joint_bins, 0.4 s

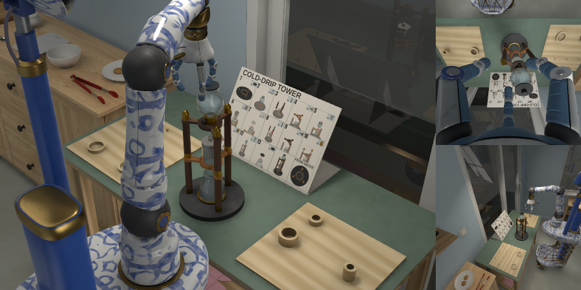R joints -9 4 20 87 -1 89 -32, 400 178 470, 0 1 -100, 50 87 1, 70, tips 0 -43 146, 37 22 147, -37 22 146. Torso joints 578. Base. Camera -554 -838 1256, 58 58 -57, 70 -72 -1

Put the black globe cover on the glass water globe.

129 124 127 132 129 127 127 126 128 128 128 128 128 128 128 128 128 128 128 128 128
